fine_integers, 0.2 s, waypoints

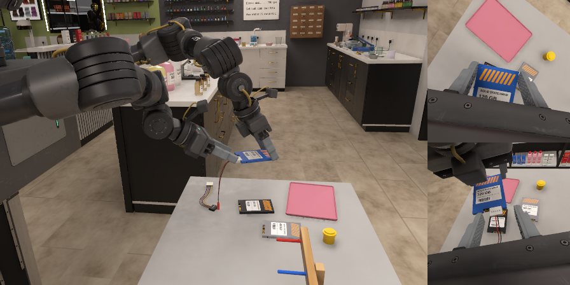R 596 99 194, 79 32 -53, 38 -92 0, 52. L 698 160 183, 43 16 -89, 36 -93 0, 69. Camera 688 -707 524, -15 93 -34, 99 15 -3
59595,9915,19392,-25442,-5066,-14141,5187,69750,16029,18300,-29234,-5481,-7068,6877

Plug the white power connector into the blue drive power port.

55019,6390,21831,-25416,-5126,-14150,5187,72702,19065,18628,-29665,-2621,-8846,5899
